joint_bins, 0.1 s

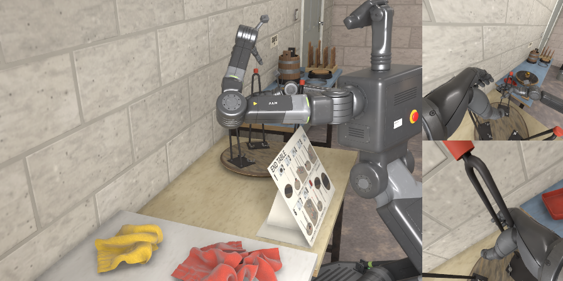R joints 65 24 -58 73 66 -31 69, 673 -2 216, 10 90 -43, 99 -14 -7, 74, tips 15 2 124, 21 91 126, 4 91 125, -12 92 121, -28 94 108. L joints 92 54 -46 111 85 -70 65, 488 138 489, 11 -67 -73, -98 5 -19, 74, tips 15 -2 124, 21 -91 125, 4 -92 125, -12 -91 121, -27 -92 108. Torso joints 248. Base. Camera -727 1327 818, 73 -58 -37, -63 -77 -4

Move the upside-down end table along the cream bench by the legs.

131 121 129 116 142 125 109 196 128 128 128 128 128 128 128 128 128 128 128 128 128 128 128 128 128 128 128 128 128 128 196 128 128 128 128 128 128 128 128 128 128 128 128 128 128 128 128 128 128 128
